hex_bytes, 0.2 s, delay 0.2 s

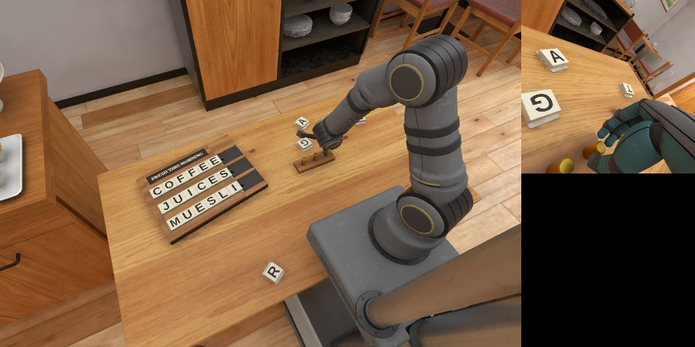R 227 745 583, 0 100 0, 59 0 81, 19, tips 13 23 105, 20 56 105, 5 55 105. Base. Camera 794, 0 84 55, 100 0 0

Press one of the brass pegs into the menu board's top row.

800800800800800800E9680181B8008007E48008007DE800800800800
